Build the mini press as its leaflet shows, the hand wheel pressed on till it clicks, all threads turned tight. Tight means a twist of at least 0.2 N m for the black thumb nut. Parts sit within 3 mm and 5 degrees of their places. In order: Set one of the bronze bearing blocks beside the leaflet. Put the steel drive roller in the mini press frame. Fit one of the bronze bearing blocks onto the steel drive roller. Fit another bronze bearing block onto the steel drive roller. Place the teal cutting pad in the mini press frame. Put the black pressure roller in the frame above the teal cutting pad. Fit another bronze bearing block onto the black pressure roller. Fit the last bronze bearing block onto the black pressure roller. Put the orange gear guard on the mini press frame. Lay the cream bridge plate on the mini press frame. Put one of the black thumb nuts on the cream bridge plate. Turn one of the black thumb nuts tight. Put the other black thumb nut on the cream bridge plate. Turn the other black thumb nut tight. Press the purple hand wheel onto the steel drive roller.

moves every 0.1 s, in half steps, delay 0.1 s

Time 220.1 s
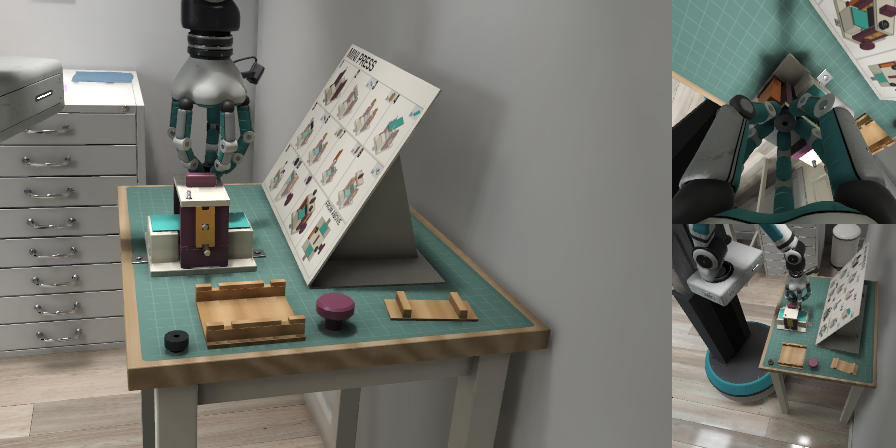C520 R461569495500600500503500400023t500481647i522493646m512516647r488516647l482494647e397429475

R498500498500542500500r503496500l505502500
R500500498500548500500r503496500l500501500
R500498498500550500500t500506497i494502497m495495497r504494496l507502496
R500498498500550500500t500517492i480506489m487482488r512483487l521506486
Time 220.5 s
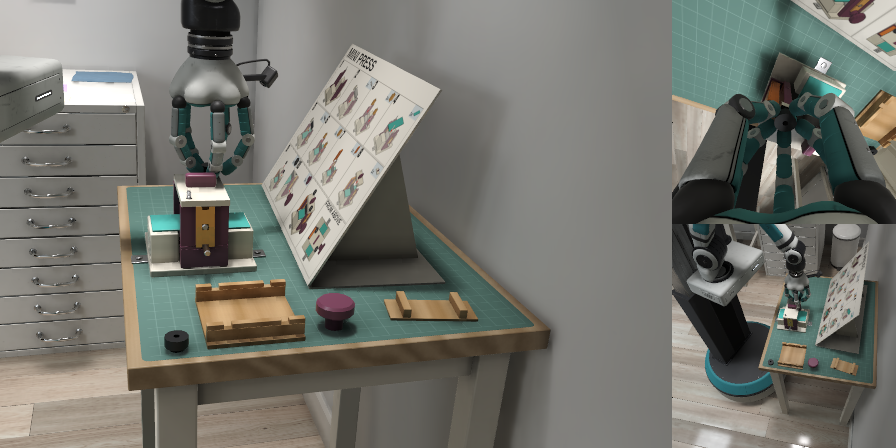C520 R460569495500600500469500405022t500480647i521493646m512516646r491514647l483496647e397429475

R500500498500548500500t500525484i469510478m480473477r519473474l534509474
R500498498500548498500t500527482i467511475m478471473r519471471l537508470
R502496498500550498500i468512475m478473474l535504472
R502496496500550500500i468514475r514470474l534501474
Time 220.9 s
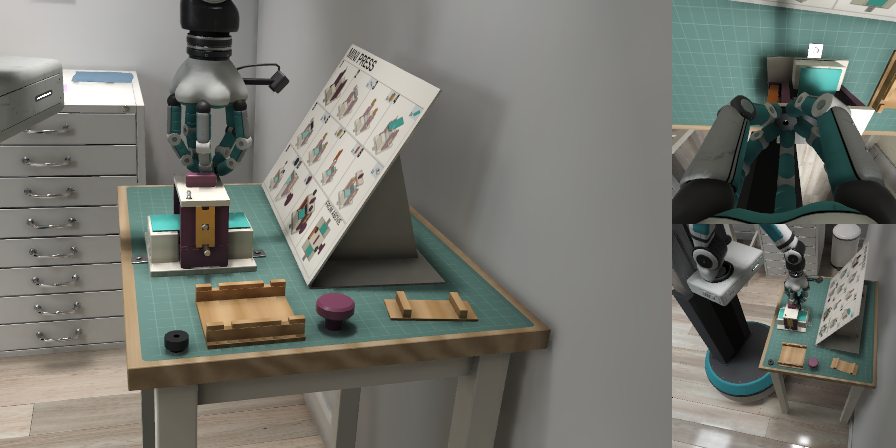C520 R460569495500600500437500422017t500482646i519490645m514512645r497514644l487502644e397429475

R504496496500548500500i468517475m475475474r511469475l533498475
R504496494500538500500t500527482i469519475m473476474r509469476l532495476
R498498496500488500500i470521474m471477473r507468475l533492475
Ri472522475m471479474r506467475l534489475
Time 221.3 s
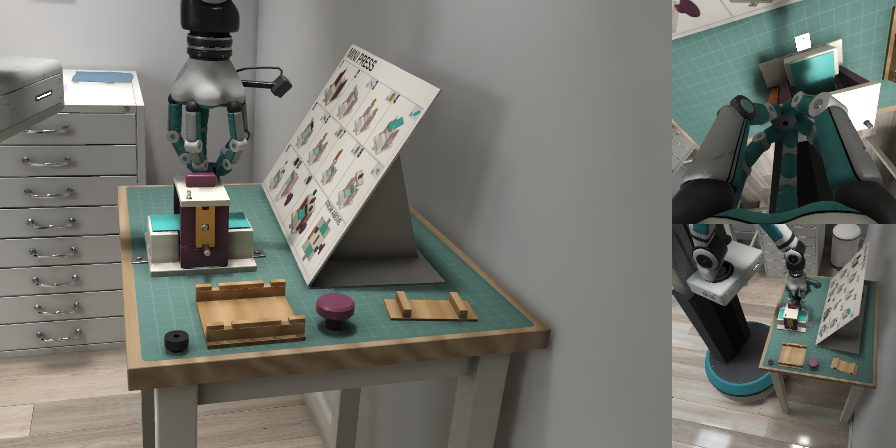C520 R460569495500600500425500434018t500481646i516488644m514510645r498514644l487505644e397429475

Rt500528481i473523476r507467475l535488475
Rm474479475l537488474
Ri473523475l537487473
Rt500520488i480516484m484484485r507476484l528496481
Rt500505497i495504497m495496497r501494497l507498497
Rt500499500i500499500m499500500r499500500l499500500
Rm499501500r499500500
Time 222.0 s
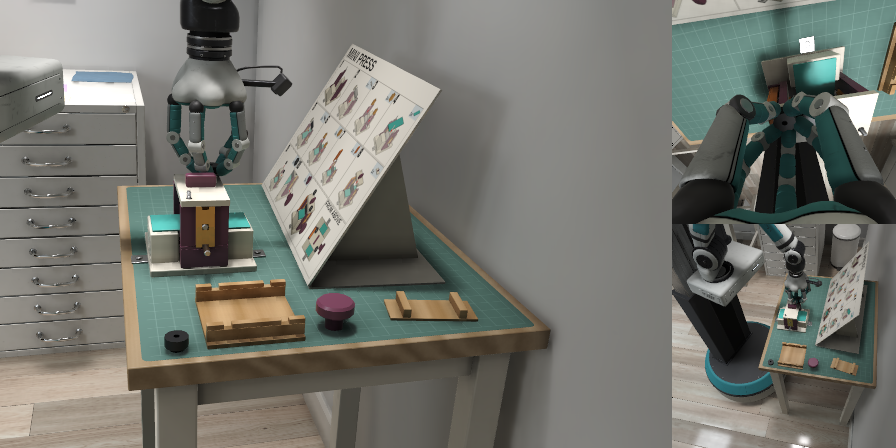C520 R460569495500600500428500430021t500479647i518488645m515512645r496516645l484503645e397429475

Rt500499500i500501500m499501500r499500500
R498500500i500501499m499501499l500499499
Rt500498499i502501499m500502499r498501499l498498499
Rt500498499m500502499r497501499l497498500
Ri502501499r497501499
Rl499500501
